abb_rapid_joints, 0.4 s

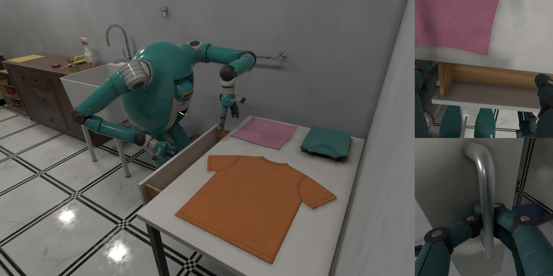R joints -31 34 -25 128 -97 -20 -66, 248 -221 689, 91 19 -36, -37 2 -93, 0, tips 0 0 141, 12 -3 143, -12 1 145. L joints 107 28 -70 95 -95 93 0, 435 -62 860, 0 0 -100, 0 -100 0, 126, tips 0 75 145, 12 -74 147, -12 -74 147. Torso joints 403. Base. Camera 927 -1049 1408, -46 73 -50, 86 50 -6
T_ROB_R: MoveAbsJ [-30.7,34.4,-24.9,127.9,-97.1,-20.2,-65.9], vmax, fine, tool0;
T_ROB_R: g_MoveTo 0.0;
T_ROB_R: Set_thumb [0.0,-0.2,141.0];
T_ROB_R: Set_index [11.5,-3.1,143.1];
T_ROB_R: Set_middle [-11.5,0.7,144.6];
T_ROB_L: MoveAbsJ [106.7,27.7,-70.1,95.0,-94.7,93.3,-0.4], vmax, fine, tool0;
T_ROB_L: g_MoveTo 126.1;
T_ROB_L: Set_thumb [0.0,75.1,145.4];
T_ROB_L: Set_index [11.5,-74.1,146.5];
T_ROB_L: Set_middle [-11.5,-74.1,146.5];
Set_torso [403.5];
Set_base [0.0,0.0,0.0];

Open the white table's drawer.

T_ROB_R: MoveAbsJ [-32.0,36.1,-26.6,128.1,-100.8,-22.6,-62.3], vmax, fine, tool0;
T_ROB_R: Set_thumb [0.0,21.4,124.9];
T_ROB_R: Set_index [11.5,-20.4,132.4];
T_ROB_R: Set_middle [-11.5,-20.4,131.9];
T_ROB_L: MoveAbsJ [106.7,27.7,-70.1,95.1,-94.7,93.3,-0.4], vmax, fine, tool0;
Set_base [-0.1,0.0,0.0];
